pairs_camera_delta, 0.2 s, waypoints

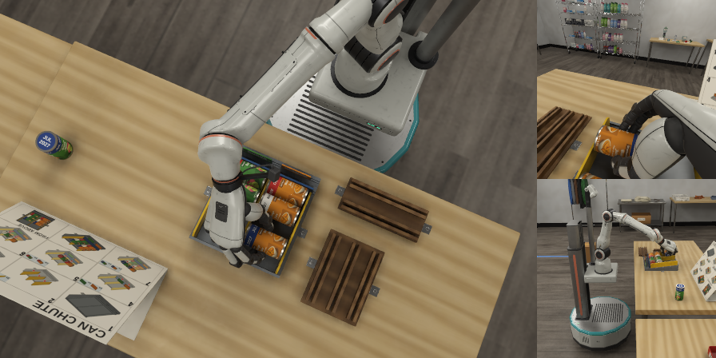R -16 145 1120, 46 35 82, -41 90 -16, 47, tips 21 32 177, 34 100 178, 9 101 177, -14 61 79, -31 59 72. Base. Camera 1220, 1 -16 -99

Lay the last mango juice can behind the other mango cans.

position x=+0 y=+2 z=+12 rotation rx=+0.0 ry=-0.1 rz=+0.1 grip=-15 thumb thumb_x=+1 thumb_y=+22 thumb_z=-5 index index_x=-2 index_y=-13 index_z=-3 middle middle_x=+0 middle_y=-10 middle_z=-3 ring ring_x=+0 ring_y=+0 ring_z=-1 little little_x=+1 little_y=+0 little_z=+1
